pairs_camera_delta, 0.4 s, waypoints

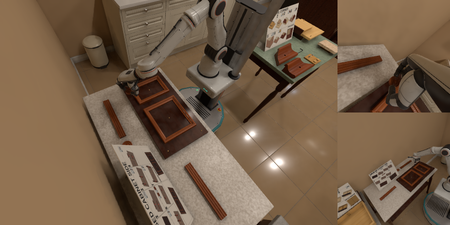R -252 -128 989, -8 52 85, -88 -43 18, 19, tips 24 39 154, 24 94 156, 9 64 90, -14 61 80, -31 60 73. Base. Camera 873, 7 -51 -86

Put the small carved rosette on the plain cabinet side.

position x=+100 y=-37 z=+40 rotation rx=+0.5 ry=+0.9 rz=-0.3 grip=-15 thumb thumb_x=+1 thumb_y=+7 thumb_z=-2 index index_x=+1 index_y=-7 index_z=-3 middle middle_x=+0 middle_y=+0 middle_z=+0 ring ring_x=+0 ring_y=+0 ring_z=+0 little little_x=+0 little_y=+0 little_z=+0
